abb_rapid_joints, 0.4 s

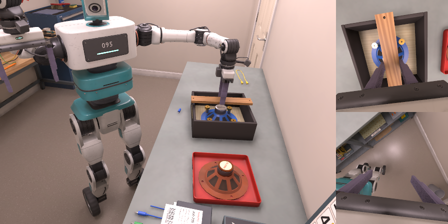R joints -1 120 36 116 -47 103 -139, 297 -325 361, 0 0 -100, 0 -100 0, 128. L joints 81 66 -73 90 -93 98 -105, 475 417 141, 0 -1 -100, 79 -62 1, 47. Torso joints 400. Base. Camera 1121 -373 717, -67 49 -55, 58 82 2
T_ROB_R: MoveAbsJ [-1.4,119.5,36.2,115.9,-47.4,103.2,-138.7], vmax, fine, tool0;
T_ROB_R: g_MoveTo 128.0;
T_ROB_L: MoveAbsJ [80.7,65.9,-73.0,89.7,-93.5,98.1,-105.2], vmax, fine, tool0;
T_ROB_L: g_MoveTo 47.1;
Set_torso [400.3];
Set_base [0.0,0.0,0.0];

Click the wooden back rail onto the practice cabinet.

T_ROB_L: MoveAbsJ [79.4,66.9,-73.5,89.6,-94.2,96.7,-106.4], vmax, fine, tool0;
T_ROB_L: g_MoveTo 37.1;
Set_base [0.1,0.0,0.0];
